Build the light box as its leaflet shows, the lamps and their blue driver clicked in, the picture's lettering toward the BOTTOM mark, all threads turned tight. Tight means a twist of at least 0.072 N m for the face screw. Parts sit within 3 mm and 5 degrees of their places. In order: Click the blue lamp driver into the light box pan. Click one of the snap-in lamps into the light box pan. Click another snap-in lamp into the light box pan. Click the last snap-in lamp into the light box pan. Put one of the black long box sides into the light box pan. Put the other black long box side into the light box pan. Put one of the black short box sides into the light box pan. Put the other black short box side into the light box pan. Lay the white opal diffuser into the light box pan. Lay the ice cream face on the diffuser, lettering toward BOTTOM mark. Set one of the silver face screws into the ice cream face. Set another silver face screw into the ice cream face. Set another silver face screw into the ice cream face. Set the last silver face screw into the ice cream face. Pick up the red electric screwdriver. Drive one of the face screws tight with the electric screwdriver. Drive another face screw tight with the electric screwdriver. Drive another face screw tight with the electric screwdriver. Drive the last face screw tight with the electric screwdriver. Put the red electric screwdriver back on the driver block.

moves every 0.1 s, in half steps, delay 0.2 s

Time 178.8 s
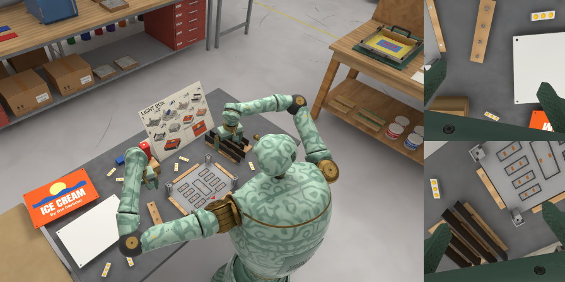C547 R532769492500600500411500455110e603711505 L441770425500600501410500456110e445745359

hold
R501494497 L502494499
R501482497e502482493 L501482497e502488499
R501468497e504464488 L501468497e501474497
R503454497e505452484 L503454497e502462499
R503446497e504446482 L504446499e501460504
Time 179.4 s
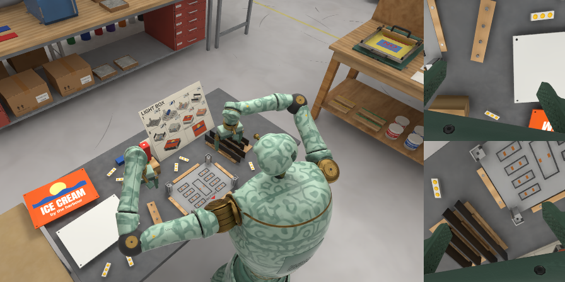C547 R532766492500600500411500455110e603710505 L441767425500600501410500456110e445744359

R500440500e504442480 L500438500501500502500e501454504
R498444501503500501500e502446482 L500444500e501452502
R500450500e503452484 L500450500e503454501
R502458499500500500500e502458489 L500458500e503458501
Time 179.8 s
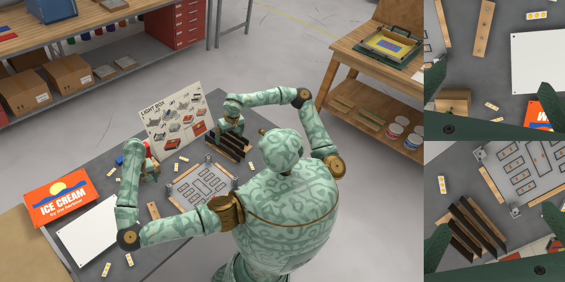C547 R532755492500600500411500455110e604698501 L441755425499600501410500456110e446735360

R502456499e502456487 L501456502e502456499
R500458500e500458487 L501458502e502456499
R500462500e501462489 L502460499e504458499
R500464500e501462491 L502462499e503458497
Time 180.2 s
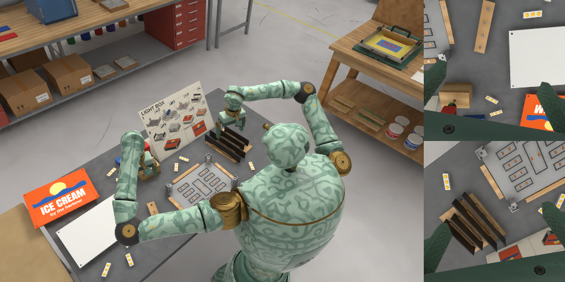C547 R532745492500600501411500455110e605688498 L441746425499600501410500456110e446725360

R500462500e501460491 L500462500e503454497
R500468500e499462492 L500466500e503454495
R500482500e499474496 L500480500e503466497
Re499490498 L500492500500500500500e502484499
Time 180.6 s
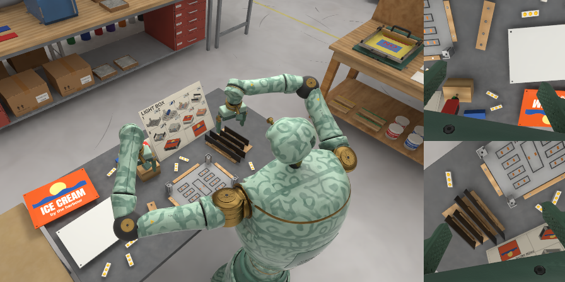C547 R532737492499600501411500455110e605680495 L441738425499600501410500456110e447716360

R501498502498500501500 Le500496500
hold
L500498500
L502498499500500500500
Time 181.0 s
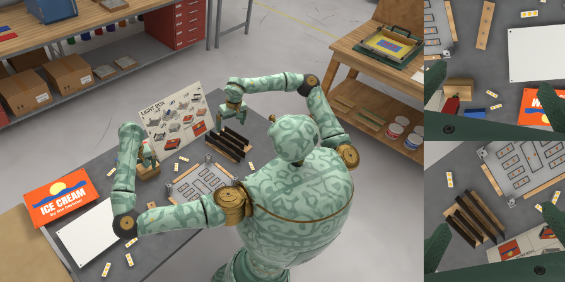C547 R532736493499600500411499455110e605677495 L441737425500600501410500456110e447712359

R516500499500504500500
R556502504500512500500
R594504508500520500500
R611504509500522500500
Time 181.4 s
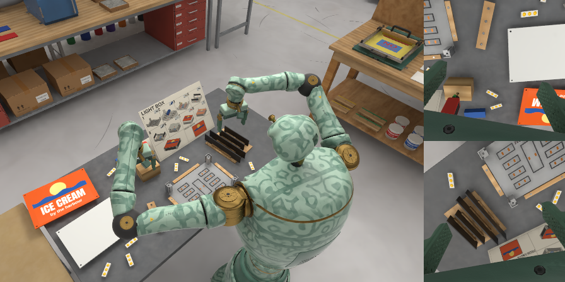C547 R534736492499600500410500457110e606677495 L441737425500600501410500456110e447712359

R613506508499524498500
R610506507499524498500
R608506508499524498500
R610506507499524498500
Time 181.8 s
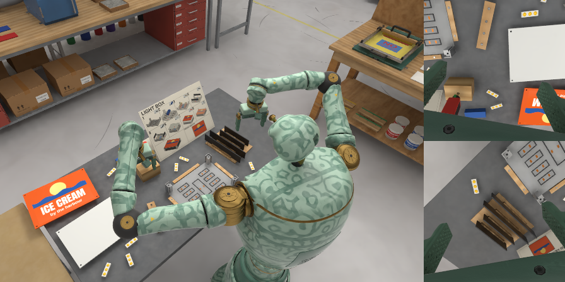C547 R557738494499600500404499473110e626677500 L441736425500600501410500456110e447712359

R612506506499522498500
R613504508499522498500
R611506509499524498500
R608506508499524498500
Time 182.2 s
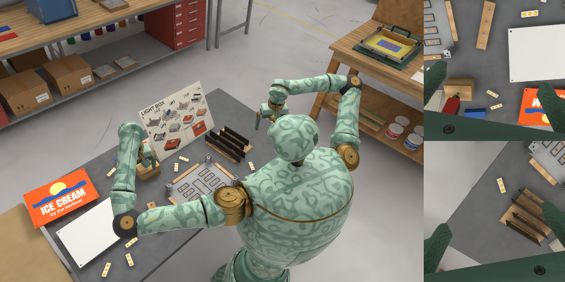C547 R580739496499600500401499489110e650679499 L441736425500600501410500456110e447712359

R610508507501524496500
R610510507499524496500
R599524506499526498500
R575554504499526498500
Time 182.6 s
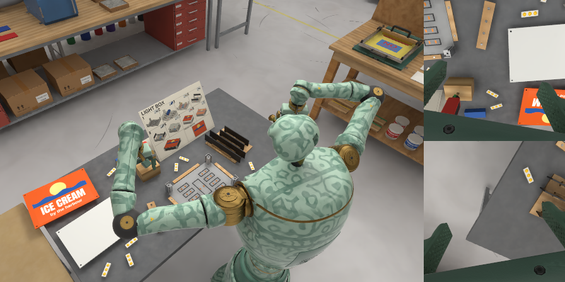C547 R603741497499600500400499506110e673686492 L441736425500600501410500456110e447712359

R549564502501524497500
R524540502
R506512500499504498500
L499500498
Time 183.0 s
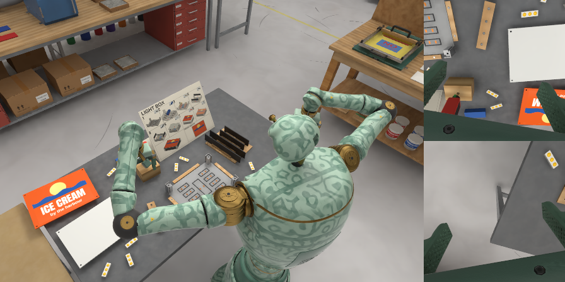C547 R617751498500600500403499523110e687697484 L441736425500600501410500456110e447712359

hold
B500502498
B502509489
B505519475
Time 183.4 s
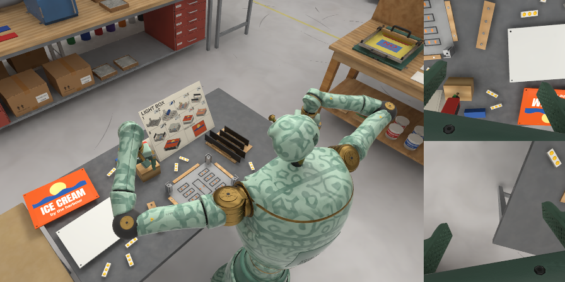C547 R617752498500600500403500524110e688698484 L441736425500600501410500456110e447712359

B507531461
B510541449
B513548440
R498498501 B514552433
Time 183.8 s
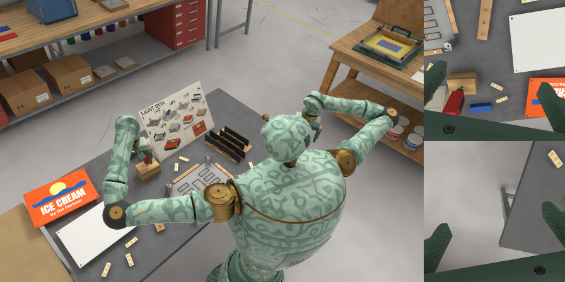C547 R616752493500600500405500532110e686698474 L435736435499600501407500464110e437712367

B515555429
B515555430
B514553434
B512547441
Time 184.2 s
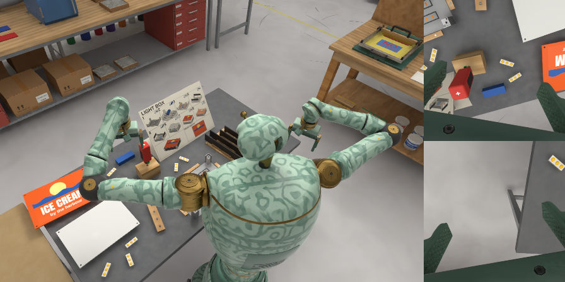C547 R612751481500600500413500550110e678698450 L423736460500600501402500483110e413712391

B510539451
B507529463
B504517478
hold
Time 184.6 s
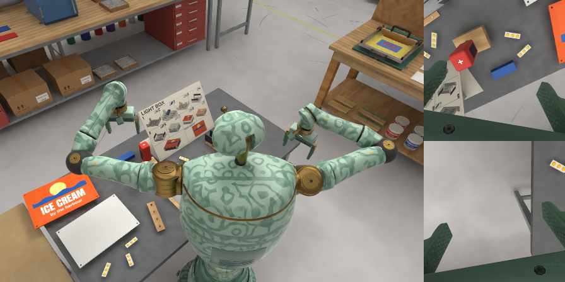C547 R607751472500600500423500563110e666698429 L417737482500600501400500499110e395712417

hold
hold
hold
hold
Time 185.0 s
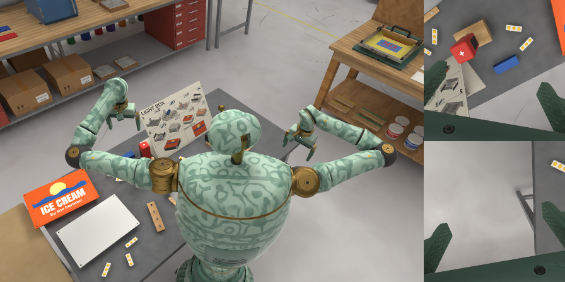C547 R607751470500600500424500565110e663698425 L417736485500600501400500501110e392712424

L485540511500514500460
L474578522500526500460
L467596528500532500471
L465596529500532500500
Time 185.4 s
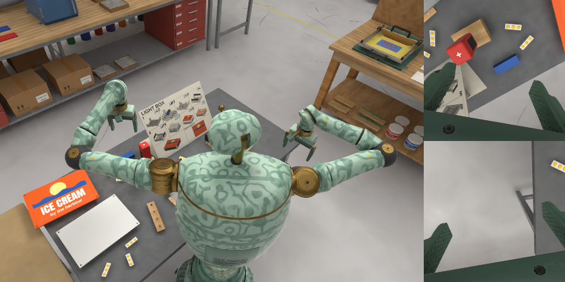C547 R607751470500600500424500565110e663698425 L415742486500600501400500508075e392712423

L465596529500532500500
L467594528501532502500
L467596528503532501500
L465596529502532499500
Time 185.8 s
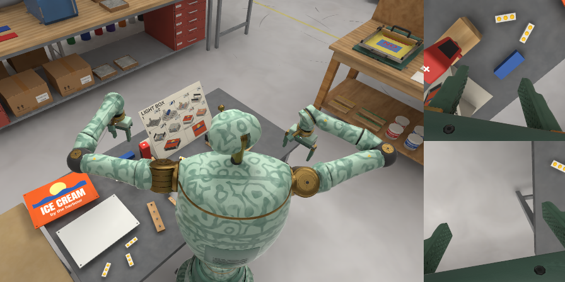C547 R607751470500600500424500565110e663698425 L408762493500600500405501530061e392717423

L465596529500532500500
L467596528501532502500
L467596528503532501500
L467596528503532501500
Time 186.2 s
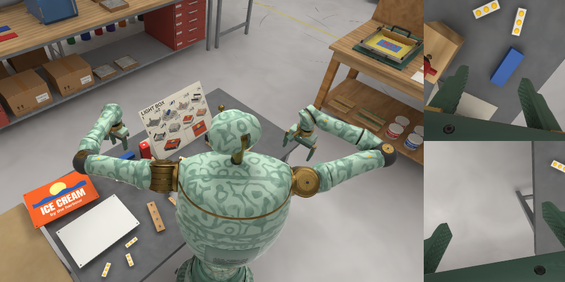C547 R607751470500600500424500565110e663698425 L401783499501600499414501551061e394725427

L467596528500532500500
L469590525500530500500
L480556517501520502500
L494520506
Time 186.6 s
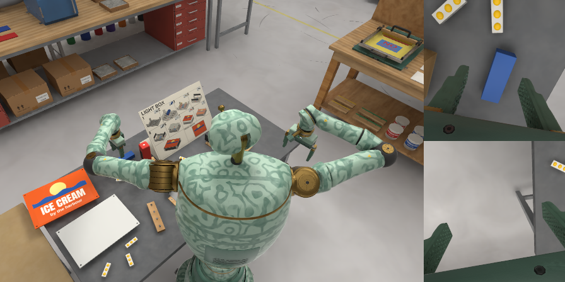C547 R607751470500600500424500565110e663698425 L394803505501600499428501570061e399735434

hold
hold
L517528520502498499500
L531556536
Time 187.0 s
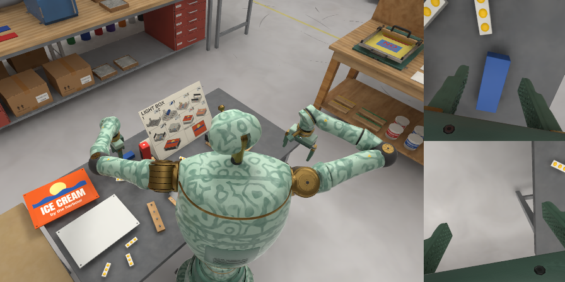C547 R607751470500600500424500565110e663698425 L392808507500600500433500574061e402739437

L529562530
L513552514501500502500
L505534503
L502518499
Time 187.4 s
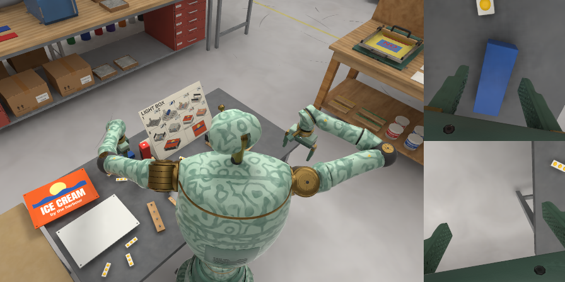C547 R607752471500600500424500565110e663698425 L397818512501600500432501573061e407744442

L500508500
hold
hold
hold
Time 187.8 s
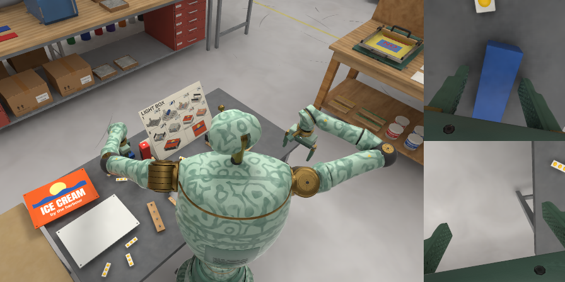C547 R607751470500600500424500565110e663698425 L397822513500600500432500573061e409747444

L500498500500500500460
L500498500500500500460
L500500500500500500460
L499500498502500499490
L499500498502500499490
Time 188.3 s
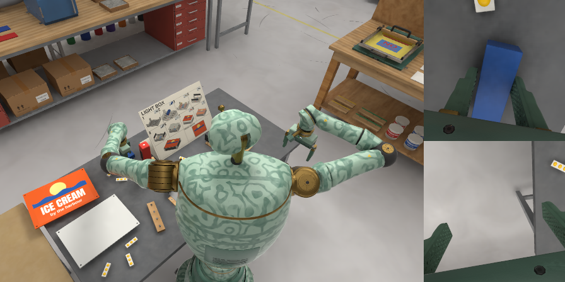C547 R607751470500600500424500565110e663698425 L397822513500600500432500573035e410747444

L500500500500500500490
hold
L500500500
hold
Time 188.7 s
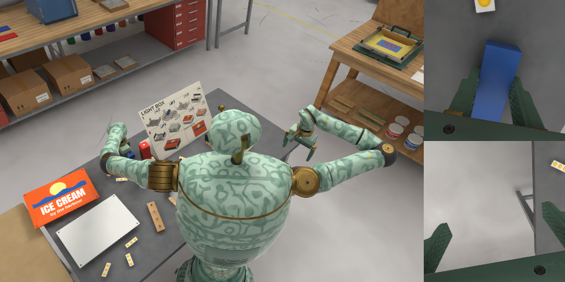C547 R607751470500600500424500565110e663698425 L397822513500600500432500573035e409747444

hold
hold
L500454500500502500500
L500408500500506500500
L498384501500514500500
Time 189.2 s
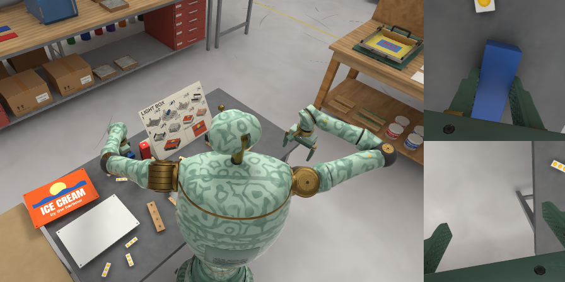C547 R607751470500600500424500565110e663698425 L397819513500600500433500574035e408746443

L501386502499520498500e473448490
L501388502499522498500
L501386502499524498500
L506386498499524498500
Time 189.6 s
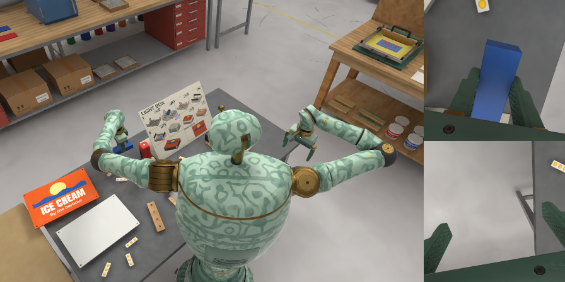C547 R607751470500600500424500565110e663698425 L397798513500600501441499581035e403738441

L517388494500526500500
L534396488498528501500
L553404482497530499500
L573424473499530498500
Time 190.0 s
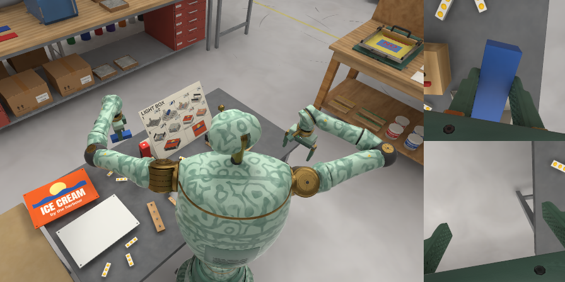C547 R607751470500600500424500565110e663698425 L399775512500600501456499590035e400729439

L588444466499530498500
L597466463497530499500
L604480463497528499500
L605490462499524498500
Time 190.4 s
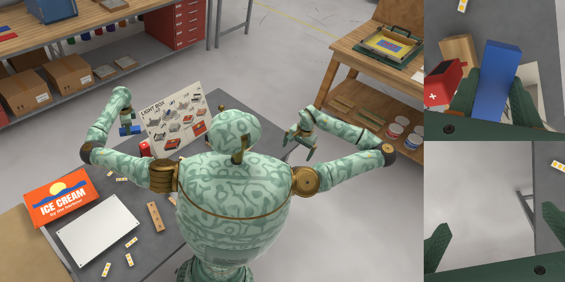C547 R607751470500600500424500565110e663698425 L415761506500600501477499597035e397723437

L607496460499524498500
L606498458499524498500
L606498458499524498500
L607498460499524498500
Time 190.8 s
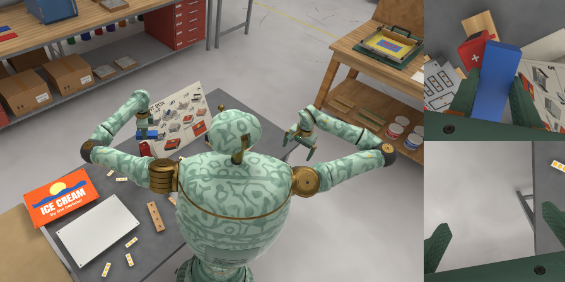C547 R607751470500600500424500565110e663698425 L437760497499600501495499600035e398722438

L607496461499524498500
L607496460499522498500
L607498460499522498500
L607498460499524498500
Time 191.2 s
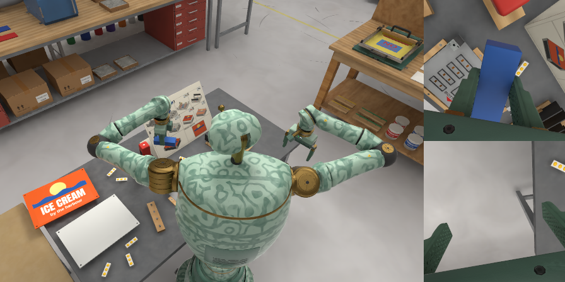C547 R607751470500600500424500565110e663698425 L459760489500600501512499599035e402723446

L607500460499524498500e561510568
L604510458499526498500
L602524459498528501500
L593542464500530500500
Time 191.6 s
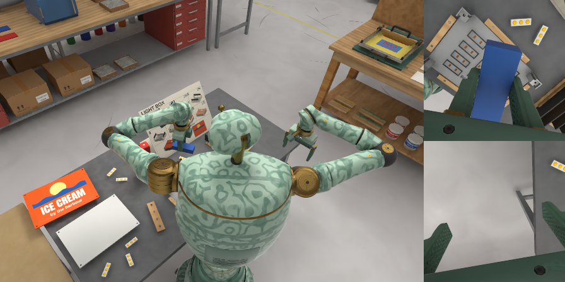C547 R607751470500600500424500565110e663698425 L481760480500600500528500596035e412724459

L582560468499532498500e572564532
L559580474499530498500e554588505
L538596483499528498500
L520606489501526497500
